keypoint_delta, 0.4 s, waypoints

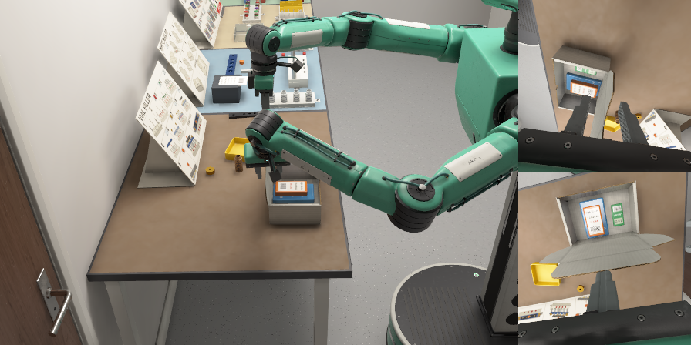R -18 752 1360, -1 100 1, -5 1 -100, 0. L -15 842 1183, 2 90 43, -100 3 -1, 40. Base. Camera 1075, -3 58 82, 100 5 0

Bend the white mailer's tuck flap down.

R501499500499501501499501501 L487500502506500503506501496 B500500500
